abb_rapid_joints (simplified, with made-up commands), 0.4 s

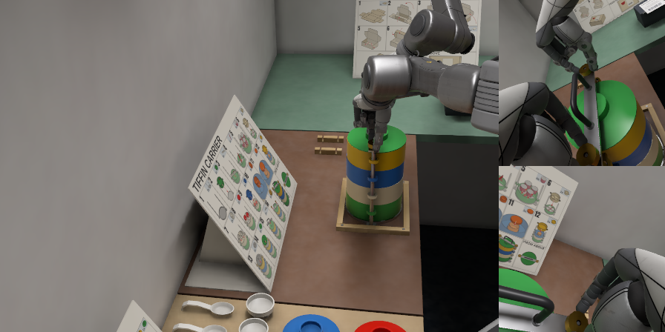R joints 108 50 -100 134 68 -86 132, 558 -77 241, 0 0 -100, 92 -39 0, 14, tips 15 29 134, 16 70 135, 7 49 67, -11 47 60. L joints 101 66 -96 125 99 -35 5, 561 87 241, 0 0 -100, -31 95 0, 14, tips 15 -30 134, 16 -71 135, 7 -48 68, -11 -47 60. Torso joints 701. Base. Camera 540 1319 950, 21 -82 -53, -98 -20 -7
T_ROB_R: MoveAbsJ [108.1,49.5,-99.7,133.9,67.6,-86.0,131.9], v10, fine, tool0;
T_ROB_R: g_MoveTo 14.0;
T_ROB_R: Set_thumb [15.0,29.1,134.2];
T_ROB_R: Set_index [16.3,69.6,135.2];
T_ROB_R: Set_middle [7.0,48.9,67.5];
T_ROB_R: Set_ring [-11.0,47.0,60.3];
T_ROB_L: MoveAbsJ [101.3,66.4,-95.5,125.1,98.7,-34.7,5.0], v10, fine, tool0;
T_ROB_L: g_MoveTo 13.5;
T_ROB_L: Set_thumb [15.2,-29.9,134.0];
T_ROB_L: Set_index [16.3,-70.8,135.2];
T_ROB_L: Set_middle [7.4,-48.4,67.6];
T_ROB_L: Set_ring [-10.7,-46.6,60.4];
Set_torso [700.8];
Set_base [0.0,0.0,0.0];

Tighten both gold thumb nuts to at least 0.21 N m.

T_ROB_R: MoveAbsJ [104.9,57.0,-100.8,136.9,55.7,-72.0,110.1], v80, fine, tool0;
T_ROB_R: g_MoveTo 20.4;
T_ROB_R: Set_thumb [14.0,24.8,134.2];
T_ROB_R: Set_index [16.3,73.8,135.2];
T_ROB_R: Set_middle [7.0,48.8,68.1];
T_ROB_R: Set_ring [-11.0,46.4,60.2];
T_ROB_L: MoveAbsJ [97.2,66.3,-95.2,134.2,59.1,-48.5,65.8], v100, fine, tool0;
T_ROB_L: g_MoveTo 17.4;
T_ROB_L: Set_thumb [14.2,-27.1,133.8];
T_ROB_L: Set_index [16.3,-73.7,135.2];
T_ROB_L: Set_middle [7.3,-48.0,68.0];
T_ROB_L: Set_ring [-10.7,-45.9,60.7];
Set_base [-0.1,-0.1,0.0];
